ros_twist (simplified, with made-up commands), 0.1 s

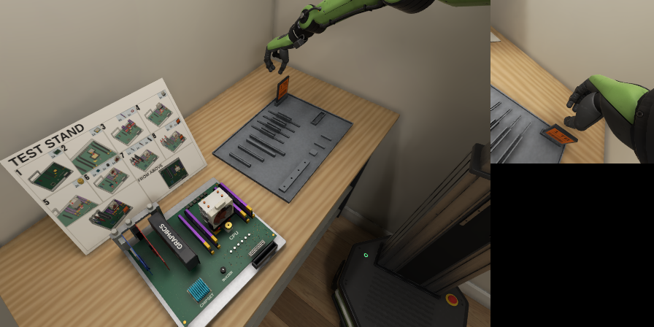R -178 -774 157, -3 0 -100, -5 -100 0, 18, tips 15 30 125, 23 64 125, 6 63 126, -10 40 67. Base. Camera 637 -396 730, -53 -33 -78, -53 85 0

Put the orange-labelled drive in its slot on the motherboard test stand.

twist: {linear: {x: -0.071, y: 0.058, z: -0.065}, angular: {x: -0.03, y: -0.10, z: -0.16}}
gripper: {position: 0.018}
thumb: {thumb_x: 0.000, thumb_y: 0.000, thumb_z: 0.000}
index: {index_x: 0.000, index_y: 0.000, index_z: 0.000}
middle: {middle_x: 0.000, middle_y: 0.000, middle_z: 0.000}
ring: {ring_x: 0.000, ring_y: 0.000, ring_z: 0.000}
cmd_vel: {linear: {x: 0.000, y: 0.000}, angular: {z: 0.00}}
